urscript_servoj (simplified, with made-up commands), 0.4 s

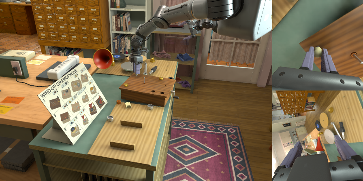R joints 1 54 -33 132 18 -59 131, 505 -258 345, 88 -2 -47, -47 -7 -88, 94. L joints 76 -7 -140 28 -50 32 -147, 620 107 124, 0 1 -100, -94 35 0, 23. Torso joints 654. Base. Camera -389 1195 798, 60 -64 -49, -73 -68 -1
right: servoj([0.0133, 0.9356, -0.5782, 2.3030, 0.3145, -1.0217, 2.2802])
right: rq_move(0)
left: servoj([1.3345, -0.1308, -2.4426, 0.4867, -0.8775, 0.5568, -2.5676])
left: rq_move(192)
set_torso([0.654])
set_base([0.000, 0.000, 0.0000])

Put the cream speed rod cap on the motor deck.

right: servoj([0.0138, 0.9349, -0.5790, 2.3025, 0.3156, -1.0217, 2.2789])
left: servoj([1.3103, -0.1516, -2.4792, 0.4388, -0.8584, 0.5902, -2.5591])
left: rq_move(254)
set_base([0.000, 0.000, 0.0002])
